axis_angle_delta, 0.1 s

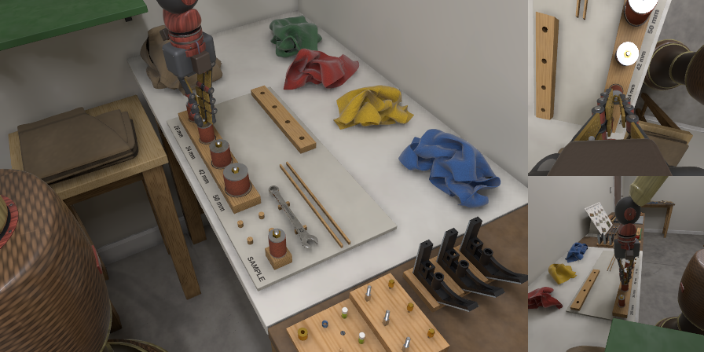R 510 148 102, 0 0 -100, -96 -28 0, 12. Base. Camera 310 -681 705, 27 67 -69, 90 -43 -7

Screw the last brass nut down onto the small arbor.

position: -0.1 0.0 -0.1; rotation: 0.00 0.00 -1.00 28.0; gripper: 1.0
base: 0.0 0.0 0.0
